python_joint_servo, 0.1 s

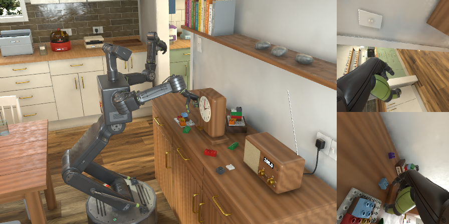R joints 112 16 -113 99 69 -97 76, 511 -127 72, -8 -53 -85, 99 -14 -1, 38, tips 15 10 124, 15 83 125, 7 43 74, -10 40 66, -21 39 59. L joints 79 24 12 87 -23 -115 -55, 481 541 304, -8 61 -79, -99 -12 1, 26, tips 15 -18 124, 15 -75 126, 7 -43 74, -10 -40 66, -22 -39 59. Torso joints 332. Base. Camera -191 -1800 888, 27 87 -41, 95 -31 -2
right.servo_j([1.952, 0.285, -1.964, 1.728, 1.204, -1.692, 1.331])
right.gripper.move(0.038)
right.move_thumb(0.015, 0.010, 0.124)
right.move_index(0.015, 0.083, 0.125)
right.move_middle(0.007, 0.043, 0.074)
right.move_ring(-0.010, 0.040, 0.066)
right.move_little(-0.021, 0.039, 0.059)
left.servo_j([1.385, 0.418, 0.203, 1.517, -0.394, -2.002, -0.954])
left.gripper.move(0.026)
left.move_thumb(0.015, -0.018, 0.124)
left.move_index(0.015, -0.075, 0.126)
left.move_middle(0.007, -0.043, 0.074)
left.move_ring(-0.010, -0.040, 0.066)
left.move_little(-0.022, -0.039, 0.059)
torso.move(0.332)
base.move(0.000, 0.000, 0.000)

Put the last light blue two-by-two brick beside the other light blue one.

right.servo_j([1.921, 0.276, -1.978, 1.591, 1.185, -1.673, 1.277])
right.move_index(0.016, 0.083, 0.125)
right.move_middle(0.007, 0.044, 0.073)
left.move_little(-0.021, -0.039, 0.059)
